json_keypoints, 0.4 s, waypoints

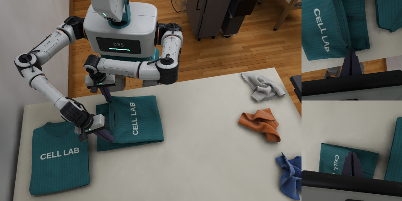R 542 5 925, 7 41 -91, 26 -89 -38, 4. L 324 -53 925, 2 4 -100, 21 -98 -3, 3. Base. Camera 807 242 1871, -45 -7 -89, -12 99 -2
{"right": {"points": [533.1, -43.8, 1034.4, 538.6, 16.0, 929.9, 544.7, -5.1, 920.9]}, "left": {"points": [320.7, -57.0, 1045.2, 326.0, -63.9, 924.9, 321.2, -41.6, 925.6]}, "base": [0.0, 0.0, 0.000]}

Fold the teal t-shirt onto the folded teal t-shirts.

{"right": {"points": [546.5, -70.5, 991.1, 549.1, -16.6, 883.4, 554.4, -35.1, 876.3]}, "left": {"points": [334.7, -97.0, 999.9, 335.0, -95.8, 879.5, 331.6, -76.1, 881.3]}}
